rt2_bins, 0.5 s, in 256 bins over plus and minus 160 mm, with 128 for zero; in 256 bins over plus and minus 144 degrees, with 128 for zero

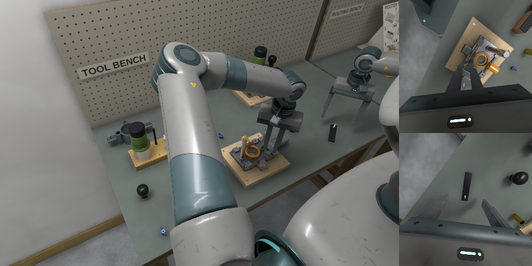R 441 -559 62, -1 0 -100, 82 58 -1, 104. L 439 -200 82, 1 0 -100, 76 65 0, 22. Base. Camera 38 309 761, 61 -34 -71, -49 -87 0

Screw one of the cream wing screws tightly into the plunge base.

0 128 128 128 128 128 128 47 129 128 128 128 128 182 212 128 128 128
